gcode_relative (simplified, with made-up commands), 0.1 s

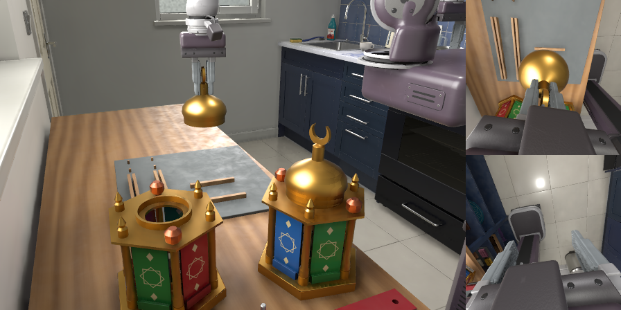R 330 -248 327, 0 0 -100, 0 -100 0, 94. L 331 472 270, 1 0 -100, -20 -98 0, 19. Base. Camera -482 730 464, 85 -35 -39, -38 -93 0

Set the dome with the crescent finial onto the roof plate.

T2 G91 G1 X-19.6 Y11.2 Z8.9 A-0.1 B0.1 C0.5 S0.4
